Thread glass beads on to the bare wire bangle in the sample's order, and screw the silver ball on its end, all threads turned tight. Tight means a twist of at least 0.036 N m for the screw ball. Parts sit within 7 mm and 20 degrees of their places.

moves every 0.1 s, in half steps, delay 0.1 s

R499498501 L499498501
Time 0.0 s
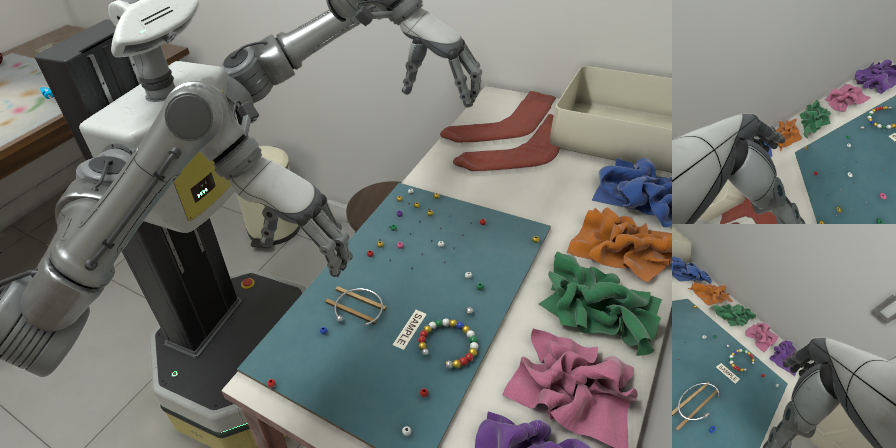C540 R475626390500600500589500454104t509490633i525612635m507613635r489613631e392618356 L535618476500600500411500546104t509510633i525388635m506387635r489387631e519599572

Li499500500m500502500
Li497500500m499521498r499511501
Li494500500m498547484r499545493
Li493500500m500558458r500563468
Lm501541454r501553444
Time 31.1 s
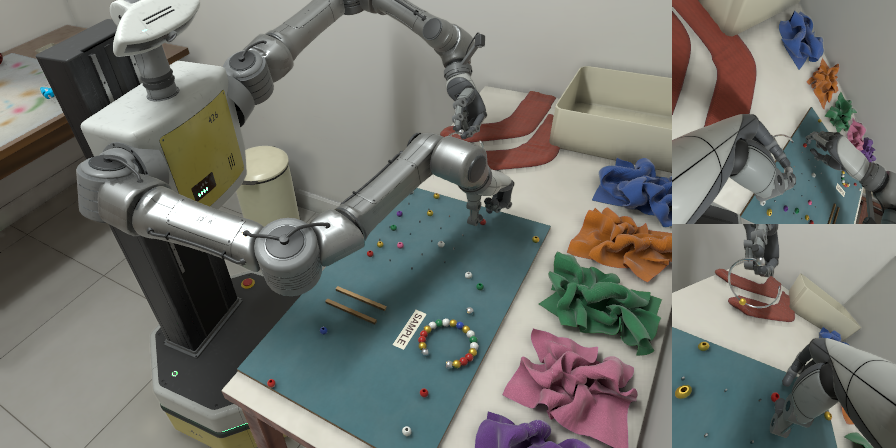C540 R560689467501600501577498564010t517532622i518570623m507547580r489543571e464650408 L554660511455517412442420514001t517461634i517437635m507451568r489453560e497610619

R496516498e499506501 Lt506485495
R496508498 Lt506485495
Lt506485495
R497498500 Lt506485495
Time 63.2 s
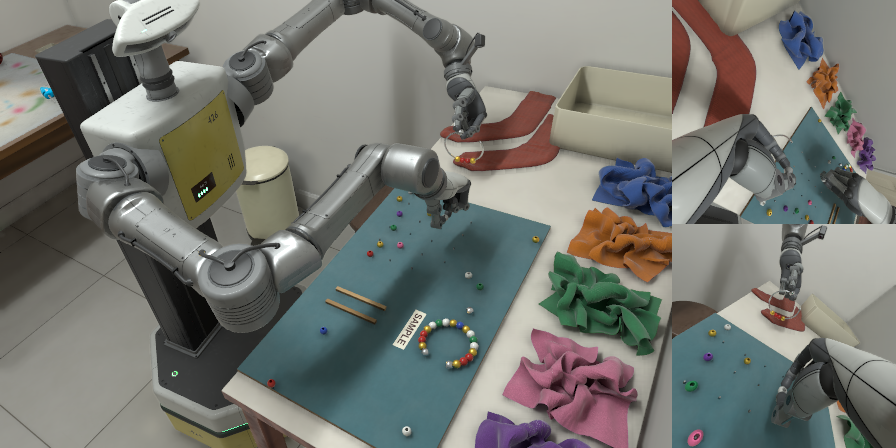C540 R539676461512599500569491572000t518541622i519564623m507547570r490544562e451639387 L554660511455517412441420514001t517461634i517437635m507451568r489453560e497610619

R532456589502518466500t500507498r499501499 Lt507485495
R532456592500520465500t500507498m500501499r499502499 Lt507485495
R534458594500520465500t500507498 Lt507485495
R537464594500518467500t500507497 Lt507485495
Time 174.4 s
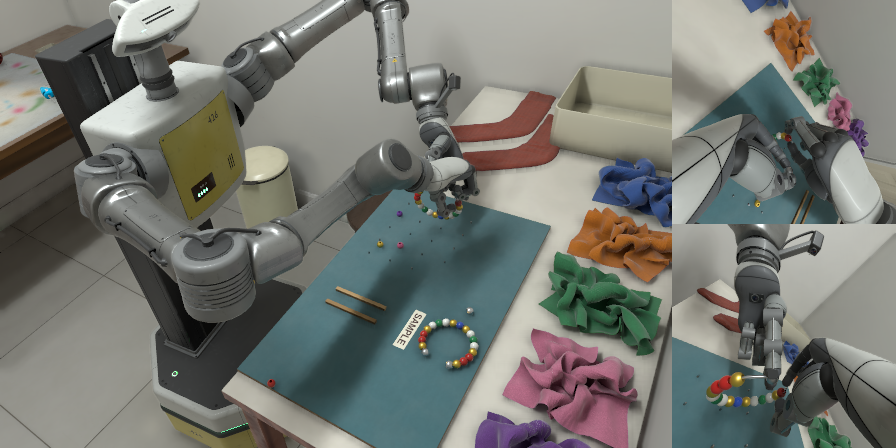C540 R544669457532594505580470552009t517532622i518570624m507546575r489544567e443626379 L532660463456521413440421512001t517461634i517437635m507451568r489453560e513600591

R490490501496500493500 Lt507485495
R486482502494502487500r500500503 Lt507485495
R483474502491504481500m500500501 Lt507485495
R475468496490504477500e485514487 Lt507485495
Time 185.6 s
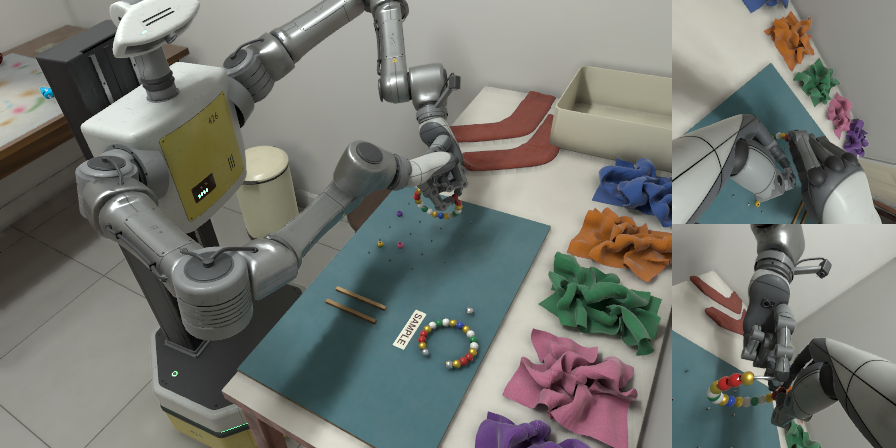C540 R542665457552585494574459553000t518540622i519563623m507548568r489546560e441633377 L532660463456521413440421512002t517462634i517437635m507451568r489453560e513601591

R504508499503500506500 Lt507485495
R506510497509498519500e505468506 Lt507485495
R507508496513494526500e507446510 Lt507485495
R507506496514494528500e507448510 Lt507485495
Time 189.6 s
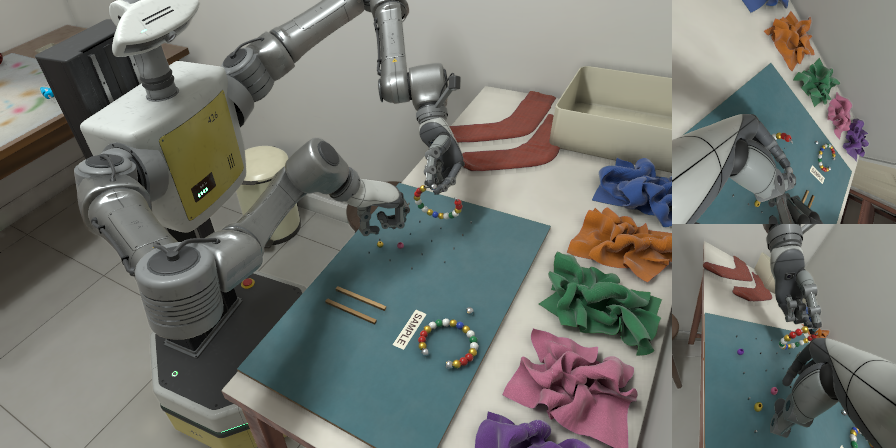C540 R505680455504600499598496519010t517532622i518570623m506547580r489543571e434624372 L532660463456521413440421512002t517462634i517437635m507451568r489453560e513600591

R493502501 Lt507485495
Lt507485495
Lt507485495
R497500500 Lt507485495
R499516501e503510500 Lt507485495
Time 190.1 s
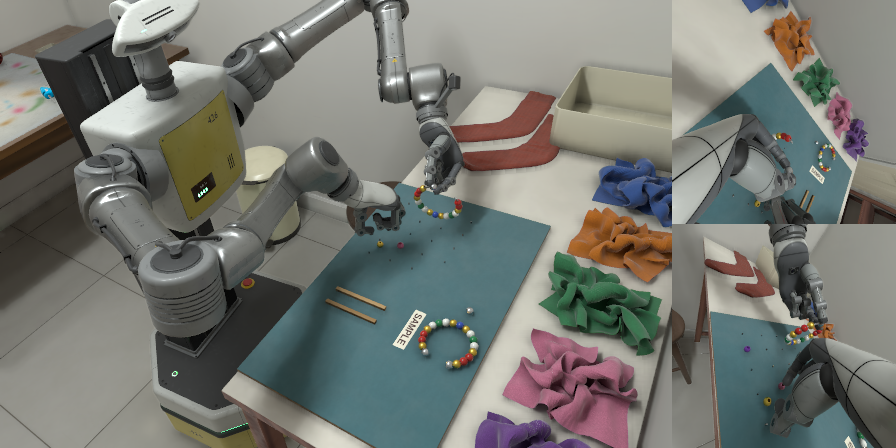C540 R503681456501600500598499517010t517532622i518570623m506547580r489543571e434624372 L532660463456521413440421512002t517462634i517437635m507451568r489453560e513600591

R498534504e507524502 Lt507485495
R500542503e508534503 Lt507485495
R499540501e504534499 Lt507485495
R497530500 Lt507485495
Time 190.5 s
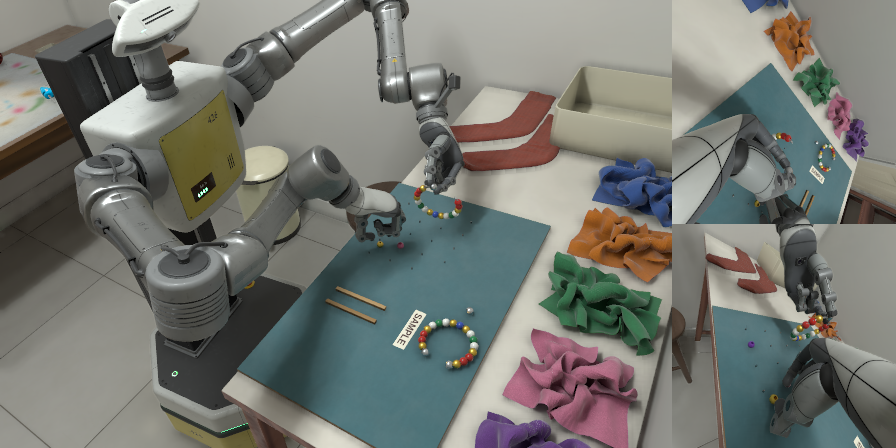C540 R504688456501600500598499517010t517532622i518570623m506547580r489543571e436630373 L532660463456521413440421512002t517462634i517437635m507451568r489453560e513600591

R496524501 Lt507485495
R497512500 Lt507485495
Lt507485495
Lt507485495
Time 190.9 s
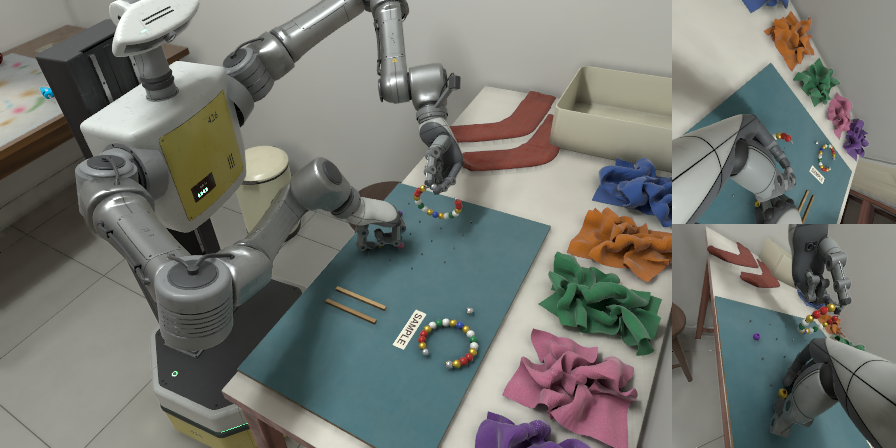C540 R504692456501600500598499518010t517532622i518570623m506547580r489543571e436632373 L532660463456521413440421512002t517462634i517437635m507451568r489453560e513600591

Lt507485495
Rt500501500 Lt507485495
Rt501505500i500496500 Lt507485495
Lt507485495
Rt501505500i500496500 Lt507485495
Rt501505500i501495500 Lt507485495
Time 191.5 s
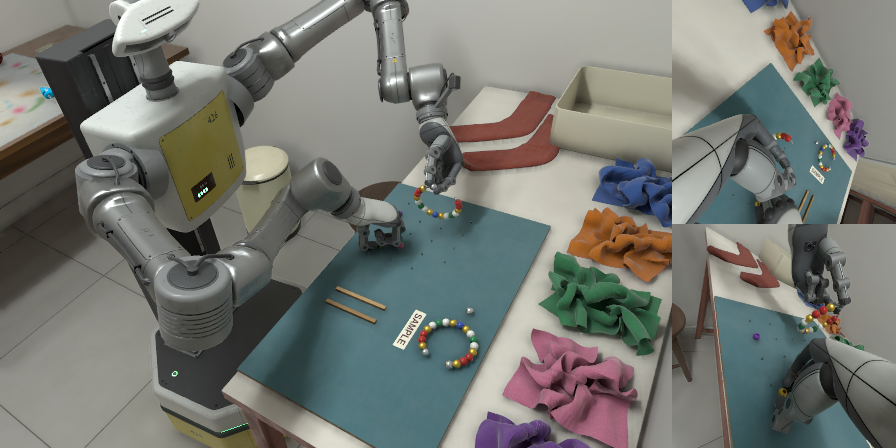C540 R504692456502600500598499517004t517537622i518567623m506547580r489543571e436632373 L532660463456521413440421512002t517462634i517437635m507451568r489453560e513600591

Rt501505500 Lt507485495
Rt501505500i501495500 Lt507485495
Rt500501499i500498499 Lt507485495
Rt500504498i500495498m500500498r500500499 Lt507485495
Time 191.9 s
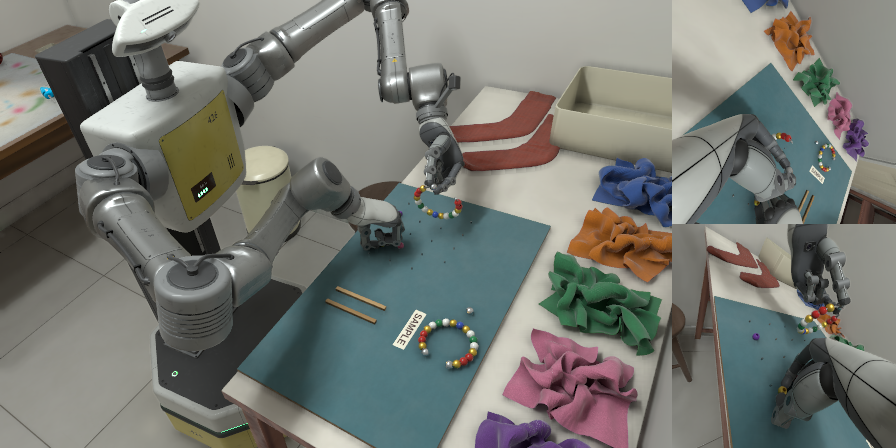C540 R504692456502600500598498517000t518540623i519566624m506547580r489543571e436632373 L532660463456521413440421512002t517462634i517437635m507451568r489453560e513600591

Rt501507497i501493496m500500496r500500497 Lt507485495
Rt500507498i501493497 Lt507485495
R499492501t500507497i501493497m500500497r500500497 Lt507485495
R499484501t500507498m500500497r500500497 Lt507485495
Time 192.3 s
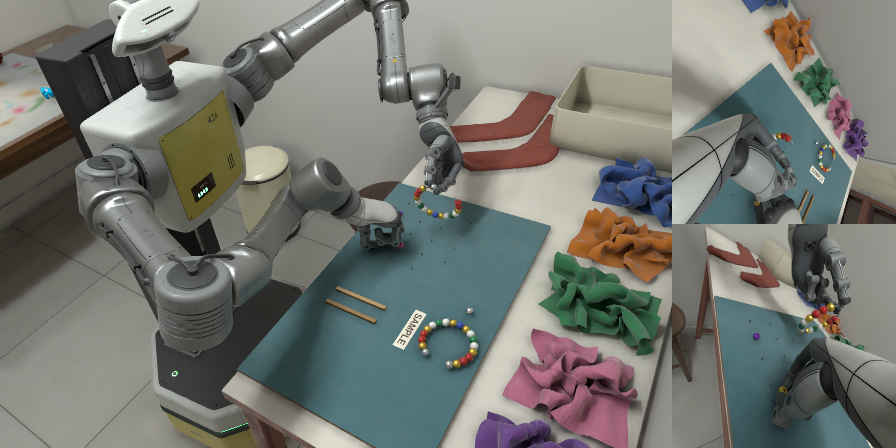C540 R504692456501600500598499517000t518541622i519564623m507547576r489543568e436632373 L532660463456521413440421512002t517462634i517437635m507451568r489453560e513600591

R497472500t500507498m500500497r500500497 Lt507485495
R499462499t500507498m500500497r500500497 Lt507485495
R507446496497496494500t500507497m500500497r500501497 Lt507485495
R519434491496492487500 Lt507485495
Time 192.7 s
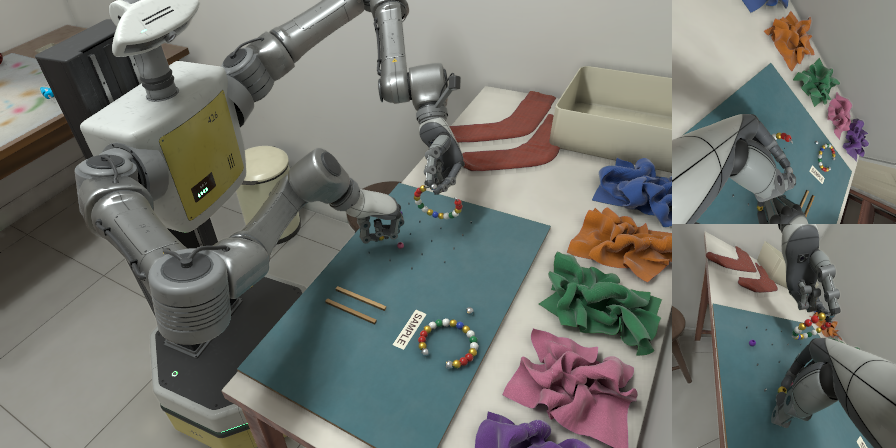C540 R504684456503600499598497519000t518541622i519564623m507547572r489544564e435627373 L532660463456521413440421512002t517462634i517437635m507451568r489453560e513600591

R533436486495488480500t500507497m500500497r500501498 Lt507485495
R543448482493484474500e485484489 Lt507485495
R549456480490480471500t500507498m500501498r500501498 Lt507485495
R551460478492480470500 Lt507485495
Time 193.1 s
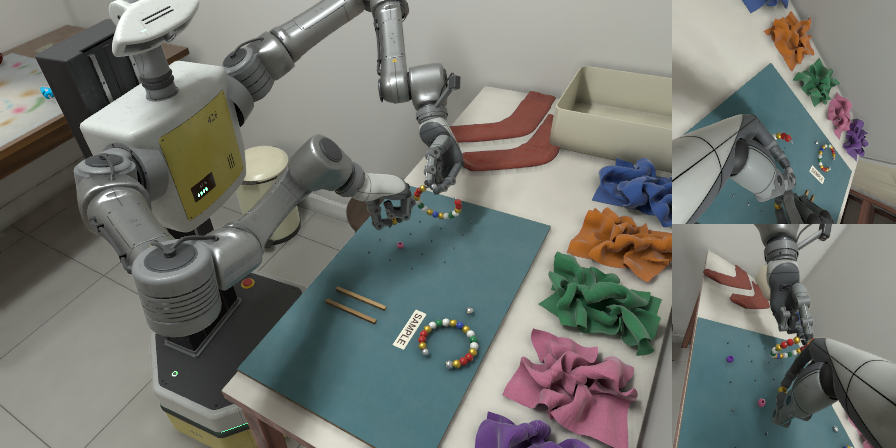C540 R514673452520598495594482530000t518541622i519564623m507547569r489545562e432622371 L532660463456521413440421512002t517462634i517437635m507451568r489453560e513600591

R549462477492480470500 Lt507485495
R551462478492480470500t500507497m500501499r500501499 Lt507485495
R556462487492480470500 Lt507485495
R559466500492482470500 Lt507485495
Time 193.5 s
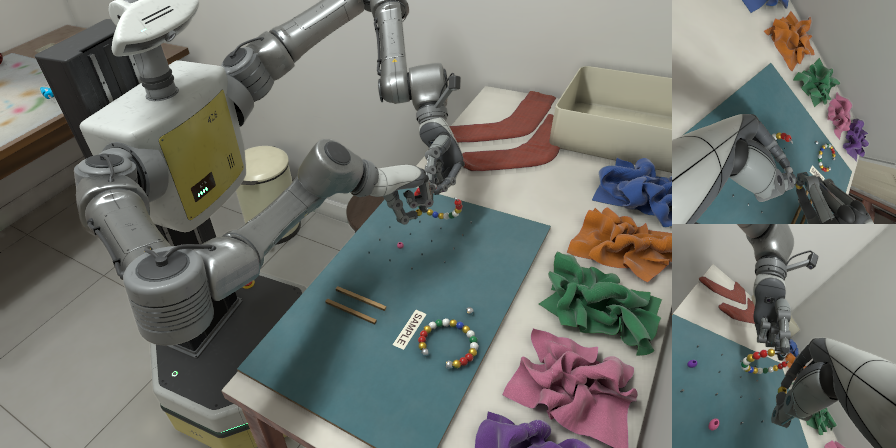C540 R526665448541591493583466545000t518541622i519564623m507549568r489546560e430625370 L532660463456521413440421512002t517462634i517437635m507451568r489453560e513600591

R557474521494488478500 Lt507485495
R549484539496492487500 Lt507485495
R535492544e544508533 Lt507485495
R522496536e534502529 Lt507485495
